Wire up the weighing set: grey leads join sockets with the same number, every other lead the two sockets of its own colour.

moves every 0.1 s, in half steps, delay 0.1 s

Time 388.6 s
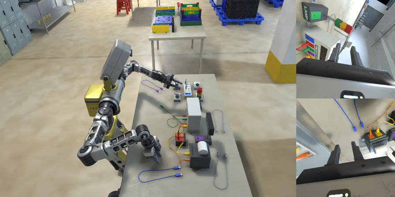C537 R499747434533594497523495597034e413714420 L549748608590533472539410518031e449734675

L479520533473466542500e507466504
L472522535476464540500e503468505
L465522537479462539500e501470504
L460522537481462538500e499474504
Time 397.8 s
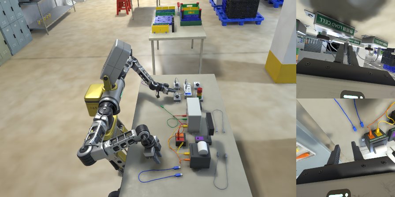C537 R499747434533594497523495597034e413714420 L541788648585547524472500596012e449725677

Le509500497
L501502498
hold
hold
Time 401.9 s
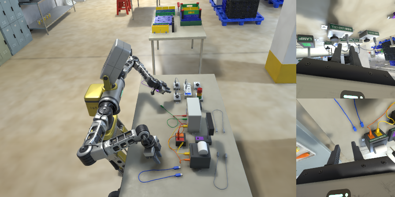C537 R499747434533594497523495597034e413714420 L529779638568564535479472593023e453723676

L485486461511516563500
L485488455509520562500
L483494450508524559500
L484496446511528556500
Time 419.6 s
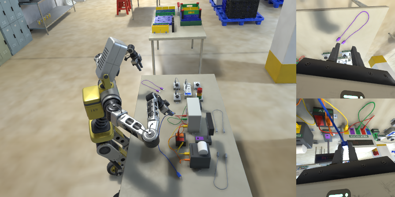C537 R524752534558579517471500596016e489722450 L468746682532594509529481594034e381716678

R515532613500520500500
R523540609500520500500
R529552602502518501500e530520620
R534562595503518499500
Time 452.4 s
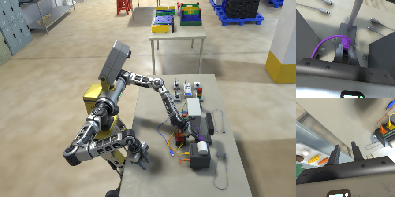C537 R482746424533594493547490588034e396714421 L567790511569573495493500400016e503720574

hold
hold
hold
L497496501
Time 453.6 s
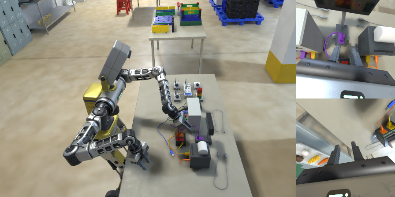C537 R483746424532594493547490588034e395714421 L551766510566574484476500403029e505701584

L406454477499544504500
L397486474497544501500
L401524474498544499500
L411556475497544497500
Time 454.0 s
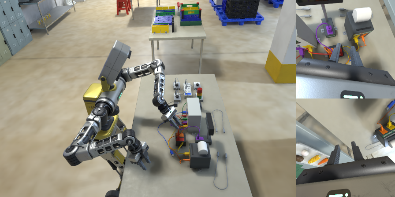C537 R483746424532594493547490588034e396714421 L531759505556574463446499416029e504692592

L429584479495542496500
L446594480495540496500
L464594482495532496500
L479584480496524494500
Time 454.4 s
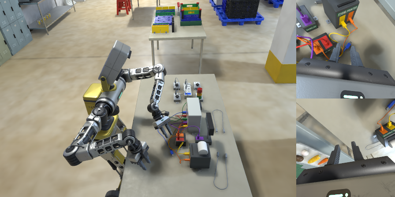C537 R483746424532594493547490588034e396714421 L517776500545571446423499436029e507702592

L493564483497516497500
L500542487498510499500
L503520492500504500500
hold
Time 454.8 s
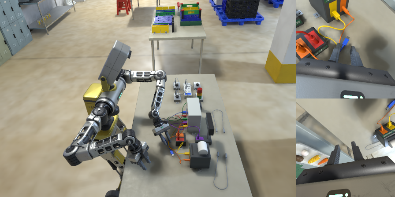C537 R483746424532594493547490588034e396714421 L515789497540569440417500444029e508714591

L500500500
hold
L503502499
L509512486
L515524473
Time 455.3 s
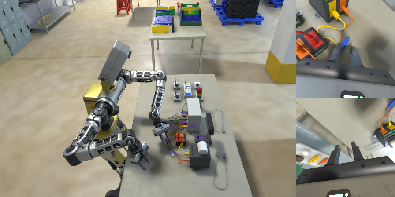C537 R483746424532594493547490588034e396714421 L516789497540570440417500444029e508714590

L519532468
L519536468500502500500
L515536475
L510534482
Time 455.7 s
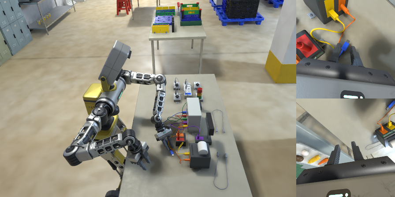C537 R483746424532594493547490588034e396714421 L519795491540570440417500445029e507719584

L505528491
L501520496
L501510498
L500506500
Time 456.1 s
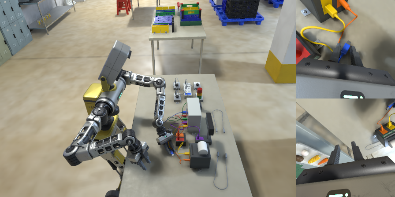C537 R483746424532594493547490588034e396714421 L521801488540570440417500445029e506724581

hold
L500506500499500502471
hold
hold
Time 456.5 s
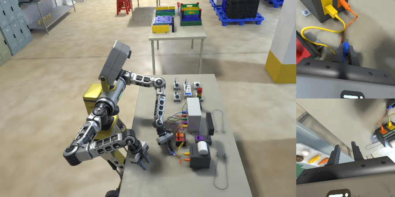C537 R482746424532594493547490588034e396714421 L521801488540569440417500445016e506724581

hold
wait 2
L499482504500500500500
L500456513499496502500
R500500500 L506428525495486509500
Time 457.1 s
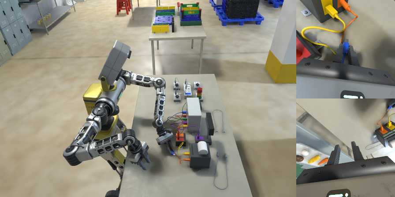C537 R483746424532594493547490588034e395714421 L521800488540569440417500445016e506723582

L509410537491474516500
L511404548489466522500
L515406556485462525500
L520412561483458526500
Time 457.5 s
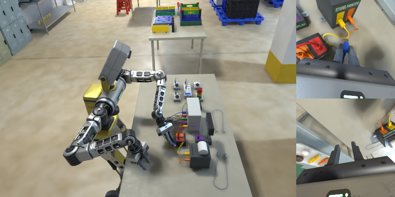C537 R483746424532594493547490588034e396714421 L523782496543570443428489432016e508712591

L521418564482456528500
L522426568480454527500
L523434571480454527500e490470575
L524442573480452527500
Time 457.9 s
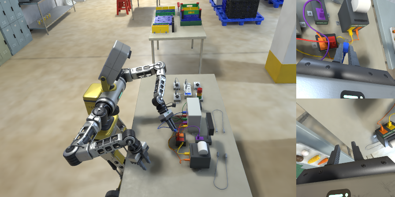C537 R483746424532594493547490588034e395714421 L526766508546571447452469418016e508704607

L526446574479450527500
L527452577477450524500
L527458578477450524500
L526464580477450524500
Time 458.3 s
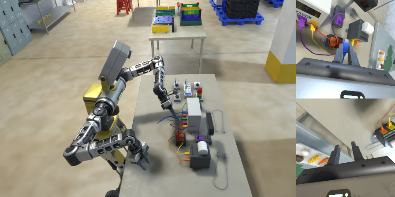C537 R483746424532594493547490588034e395714421 L532752526551573453497447415016e505700623

L528470581475450523500
L528476581476450522500e471502562
L528480581476448522500e470504558
L528482581474448521500e467504556
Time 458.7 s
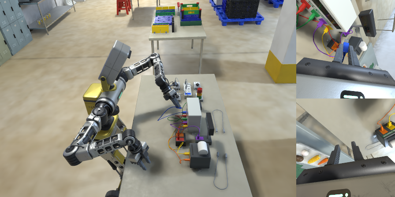C537 R483746424532594493547490588034e395714421 L537746541554574459532437429016e499701637

L527486583473448518500
L527490583473448516500
L527492583473448518500
L527494583472448516500
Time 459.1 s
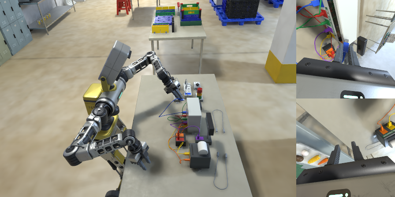C537 R483746424532594493547490588034e396714421 L544742561558574467566433466016e491703649

L529496585470448513500
L529500585470450513500
L529504585470450513500
L529506585470448513500
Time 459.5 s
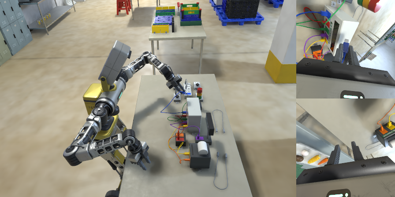C537 R483746424533594493547490588034e396714421 L549741580561574473578439509016e483707658

L528508587469448511500e460508531
L528510587470450509500
L529512590470450509500
L529520590470450509500
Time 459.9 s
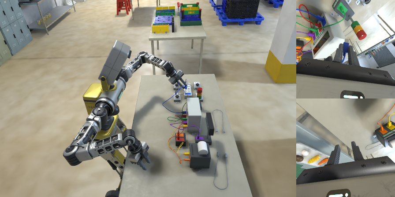C537 R483746424533594493547490588034e395714421 L556743598564574480571452551016e475710665

L529524590470450507500
L529532592469452504500
L529538592470454503500
L527550589472456503500
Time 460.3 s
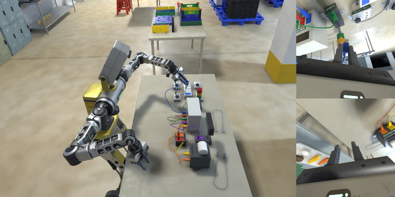C537 R483746424532594493547490588034e395714421 L562748618566574487548472583016e468713669

L527560583472458503500
L525570571474462502500
L518574559479466499500
L513578538485476499500
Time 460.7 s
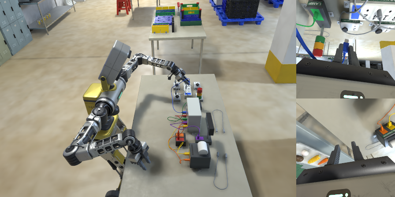C537 R483746424532594493547490588034e395714421 L568761636568573492520492598016e465716671

L506578521489486501500
L502572507496492501500
L495562503
L485544499
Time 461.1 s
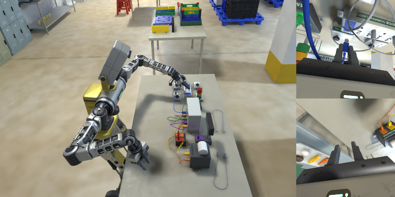C537 R483746424532594493547490588034e395714421 L569776642569572495507500600016e466719670

L478526501
L478514501
L483506501
L489502501
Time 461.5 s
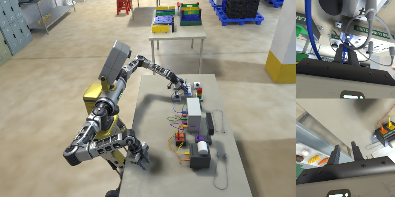C537 R483746424532594493547490588034e395714421 L566784642569572495507500600016e465720670

hold
hold
hold
hold
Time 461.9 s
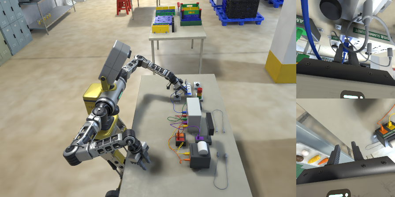C537 R483746424532594493547490588034e395714421 L564785642569572495507500600016e464720671

hold
L500502500
L500506500498502499500
L500510500
L500510500
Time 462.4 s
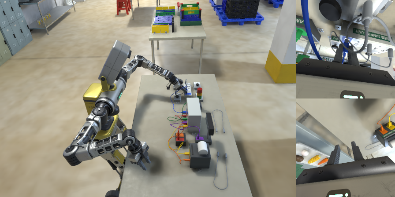C537 R483746424532594493547490588034e395714421 L564785642569572494508501600016e464720671

L501512498
L500514500
L500518500
L500520500
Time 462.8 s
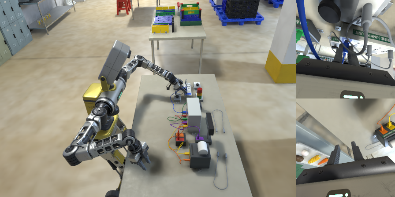C537 R482746424533594493547490588034e395714421 L564786642570571494508501600016e464721671

L500522500
L498524499
L497528501
L497532501
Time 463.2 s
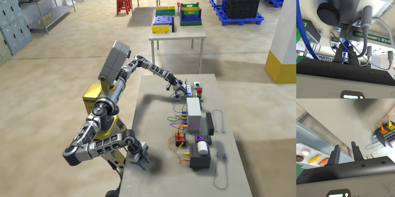C537 R482746424533594493547490588034e395714421 L564787642571571494508501600016e464721671

L496534501e514498496
L496538501e513500494
L496542501
L496542501
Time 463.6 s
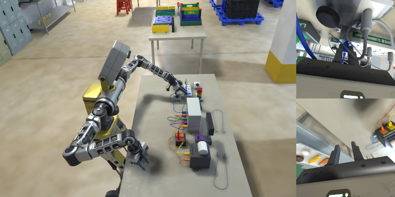C537 R482746424533594493547490588034e395714421 L564788642571570494508501600016e465720671

L494542500
hold
hold
R494492511 L497522501
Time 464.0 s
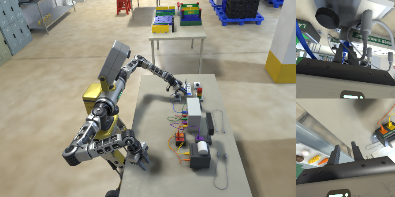C537 R482747424533594493547490588034e395714421 L564788642572569494508500600016e465721671

R485484520 L500504500
R468472534 L500500500
R455464540 L500500500501500504510
R451462541
